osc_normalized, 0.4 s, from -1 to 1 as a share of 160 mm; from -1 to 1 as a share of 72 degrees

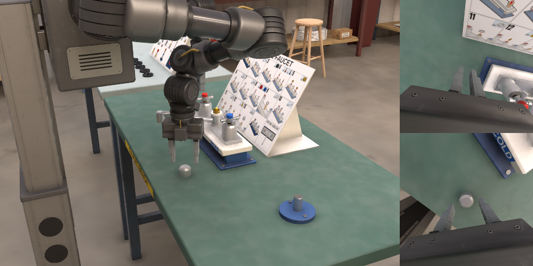R 272 -84 911, 0 0 -100, 87 -50 0, 56. L 470 302 982, 0 0 -100, 1 -100 0, 15. Base. Camera -69 -1150 1505, 31 85 -42, 94 -35 -2

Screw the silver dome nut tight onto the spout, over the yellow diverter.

[-0.007, 0.000, -0.210, 0.000, 0.000, 0.000, -0.01, 0.000, 0.000, 0.000, 0.000, 0.000, 0.000, 0.72, 0.000, 0.000, 0.000]
